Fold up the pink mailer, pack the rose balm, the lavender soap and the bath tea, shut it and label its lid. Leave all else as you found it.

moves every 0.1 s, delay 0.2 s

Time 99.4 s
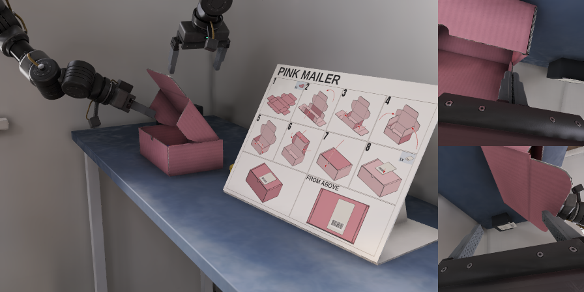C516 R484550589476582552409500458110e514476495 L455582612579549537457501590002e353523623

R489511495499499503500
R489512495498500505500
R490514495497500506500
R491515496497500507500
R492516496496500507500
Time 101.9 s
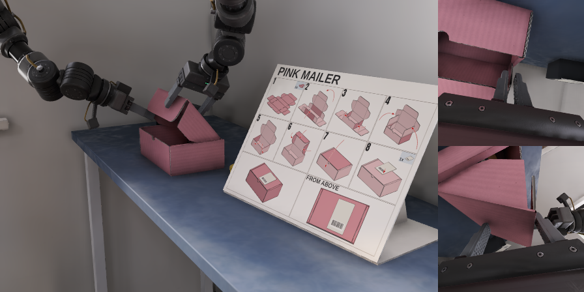C516 R476575586448576539416463460081e503494503 L453583612579549537457500590012e351523623

R498508499502500494500 L492488520486501513500e492452533
R498512499504500491500 L492489523485501514505e495451530
R497514498505500488500e504504490 L493491523485502513500e501457524
R496514498506500487496 L495492522484503513504
R497514498506500486500 L498492522483503514500
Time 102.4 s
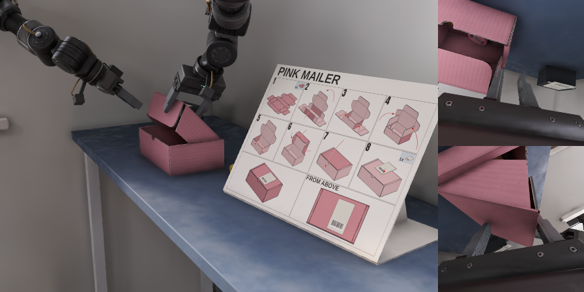C516 R475577586455579542413473459078e505495500 L445576617569568525458510590026e344506635

R498514498506500486500 L501493521486503513506
R498514498506500486500 L504498517497506508500
R497513498505500488519 L506504513508509504504
R493509496502500495500 L505508510515511501500
R490505495498500502535 L504508511517512500500
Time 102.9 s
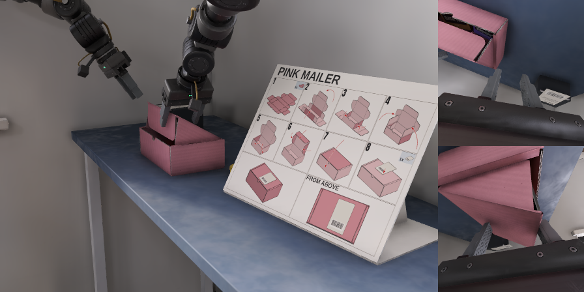C516 R473583585476582553410501457075e506498495 L444573627555583505461520590036e349492642

R491504495497500505500 L503509512516512500500
R493504496497500505500 L503509513516512499500
R495507497 L501510513516511499500
R495512498 L500509514516511499500e499503499
R496514498 L499509514517512499500
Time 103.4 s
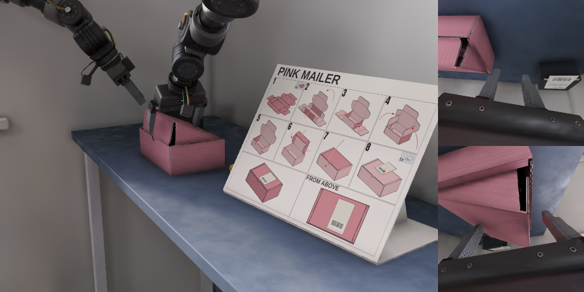C516 R470585583478582553409502458110e506501494 L446577633557580516482493598040e351494641

R497513498499499502500 L498509515516512499500
R499509499 L497510516516512500500
R499505499499500501500 L497509516516511500500
L497507517517511499500
L496506517516512499500
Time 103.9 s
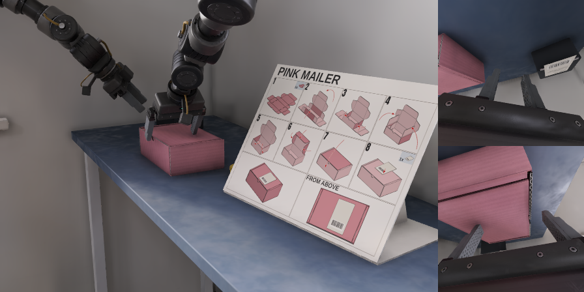C516 R469590583476582552410501457110e504504494 L445582641562574526502465594040e349496640

L495506517516512499500
L495504517516512499500
L495503518517512500500
L494501518517511500500e499500500
L494499518516511499500
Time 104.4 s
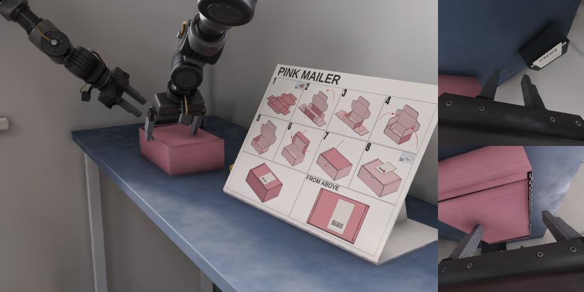C516 R469590583477582553409501458110e504504494 L443586650570564532520439577040e347499639

L494497518516512499500
L494496518516512499500
L494494518516512499500
L494492517516511500500
L494490516515510500500
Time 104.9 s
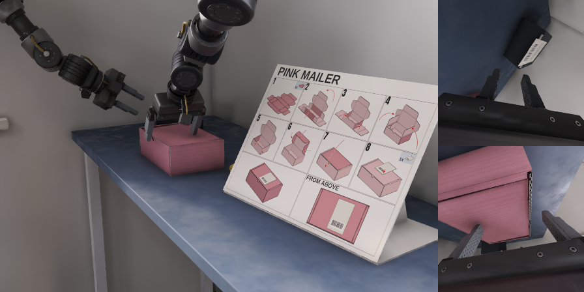C516 R469590583477582553409501458110e504504494 L440585658577554534533421552040e345499639

L496492510509507499500
hold
L500500500501500500500
hold
L501500499500500500500
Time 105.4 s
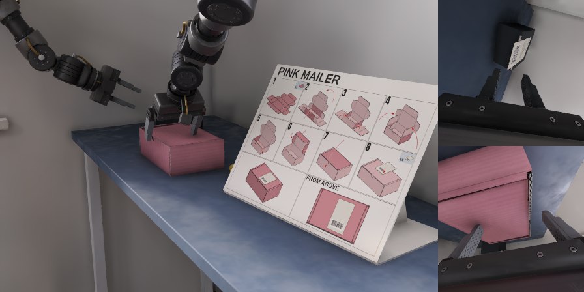C516 R469590583477582553409501458110e504504494 L437581665583546532539412527040e343498639

L502502501499500500493
L511511508
L520520515500501500487
L524520517
L523514516500501500495
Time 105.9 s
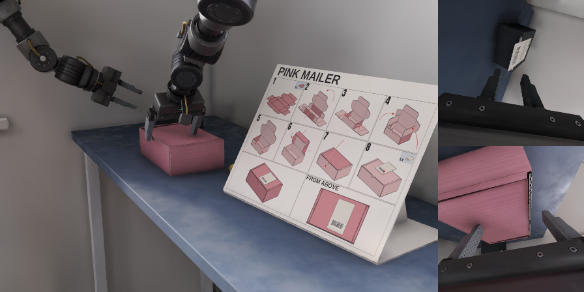C516 R469590583477582553409501458110e504504494 L438582666582546533539412527038e346500638

L521507514
L517503512500500500478
L511497508
L504494503e505493503
Le504494502
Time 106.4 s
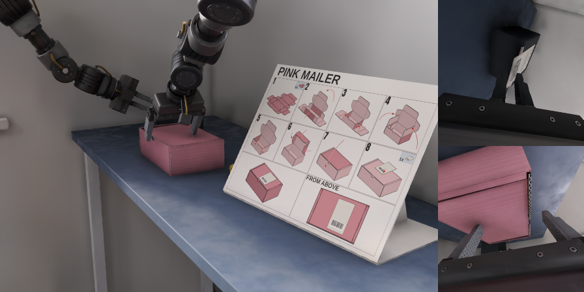C516 R468590583476582553409501457110e504504494 L450589675583546531539412526008e359509633

L501504500
hold
hold
R503492496499500501484e507491497 L501498500
R506482491499500501469e513485492 L501491501
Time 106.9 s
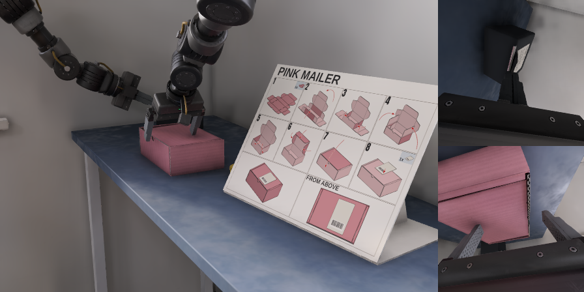C516 R468590582476582552410501457110e504504494 L451587675584545532538411525000e360507634

R508480489500500498500e514485489 L501481501
R507487488501500496471e510490489 L500473500
R509492489501500494500 L494469495
R512494492501500493482 L491467490
R515495494501500492500 L505480477500501500500
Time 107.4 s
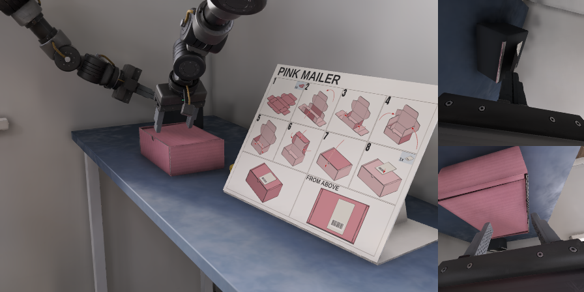C516 R471583578478582552410503458065e509499490 L452580675583546531539412526000e357500638

R518495496501500492483 L522495464500502500500
R522496497501500493500 L529503453500503500500
R525497497502500493483 L525503449e517506496
R526498499502500492500 L518501446500502500500
R526498500501500492483 L513499446500503500500
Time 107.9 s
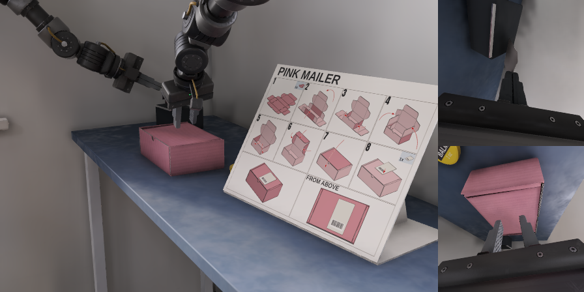C516 R479580575490584554411516458031e512495486 L457572662584546530540412525000e355495640

R528498502501500492500 L508498447500503500500
R528499504501500493500 L506498445e511509494
R519500503501500496500 L505498445500502500500e512511493
L505498445500503500500e513514491
R501500499 L503498444e513516489
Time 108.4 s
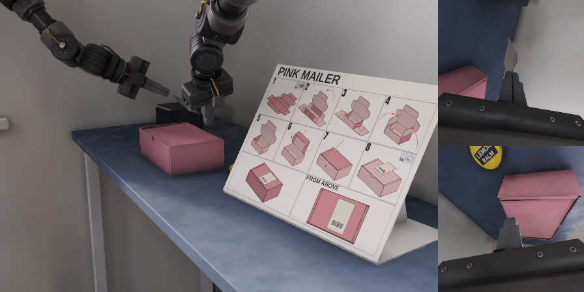C516 R494580576501583556414529458000e514493484 L463572633585546526541412523000e361499638

L502497445500502499500e515518487
L502498444500503500500e517521484
L504498445500503500500e519522481
L507498445e522524477
L508499449500502499500e522524475
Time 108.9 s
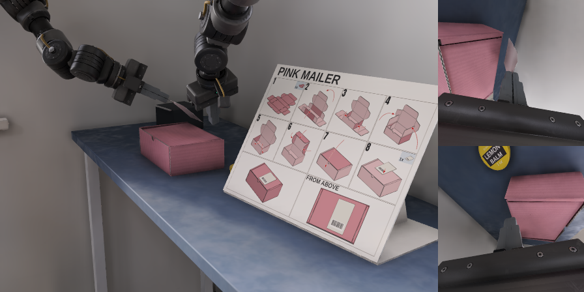C516 R496580576502582557414531458000e514493484 L465571604586546523542412521000e369507632

L505499467
hold
hold
hold
hold
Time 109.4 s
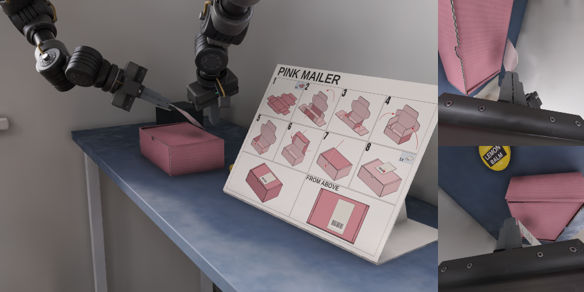C516 R496580576502582557414530458000e514492484 L468570584587546520542412520000e377516623

hold
L501500499
R500500499 L501500499
hold
R500500500
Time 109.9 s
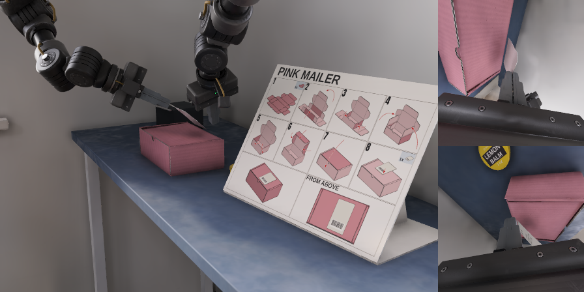C516 R496580576502582557414530458000e514493484 L468570584587546520542411520000e377516623

hold
hold
R495500512 L503507501
R490501524e489501525 L505513502
R487502530e486501530 L502516502
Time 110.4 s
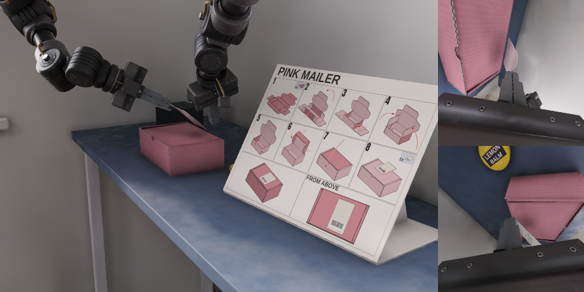C516 R496580576502582557414530458000e514493484 L468570584587546520542411520000e377516623

R488502530 L497516500
R488503528 L494517498
R489503525500501499500 L493516495
R492504518 L493517496
R496505510 L494517497
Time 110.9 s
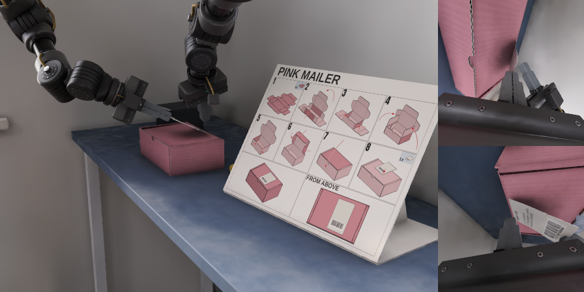C516 R489581591502583556414530458000e507494497 L468579584587546520542411520000e376520620

R499507504 L495517498e500506494
R500508501 L496516497
R500510499 L498510498
R500510499
R500511499
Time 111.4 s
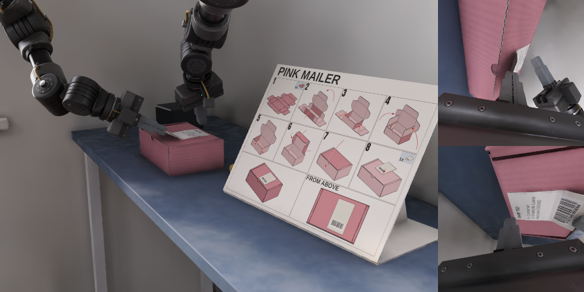C516 R488585595503583556414531459000e502497503 L465588583587545520542411520000e376524616

R501512500 L499501500499500501512
R500508500 L499500500
L498498499
L490496495
L481496491
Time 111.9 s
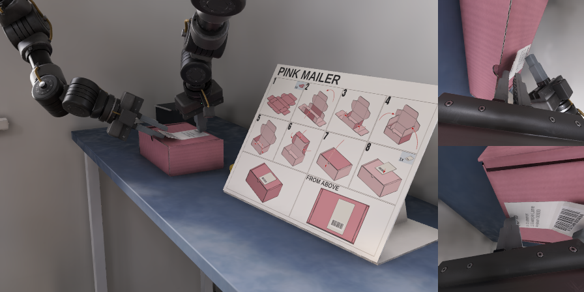C516 R487589595503582557414531459000e500500503 L465588583587545520542411520012e375525615

L477496490
L480497491e480511496
L489498495e484509496
L496500498
hold
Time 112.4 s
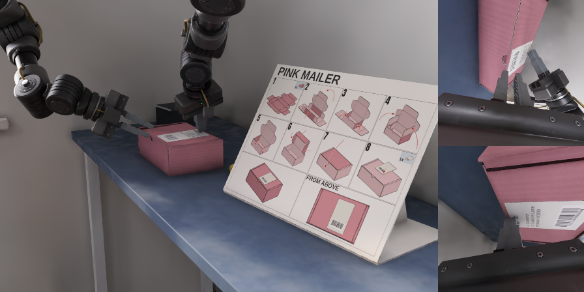C516 R487589595503582557414531459000e500500503 L456586578586546520542412521012e369528615

hold
L499512499501500498500
L498523498502500497500
L499530498
R500503499 L503528501
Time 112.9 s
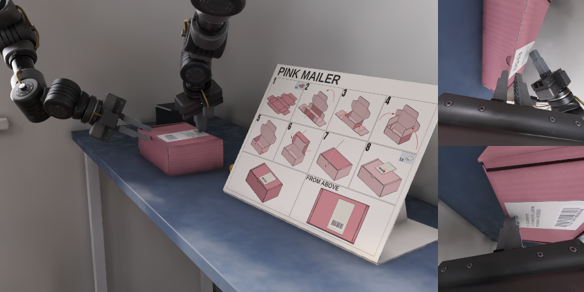C516 R487589595502582557414531459000e500500503 L455589578587544521541411520012e367530613

R493503496 L506519503
R484503492e502501497 L507507504500500500500
R477504489e501502497 L504501503
R475505488
R475505489 L503500502
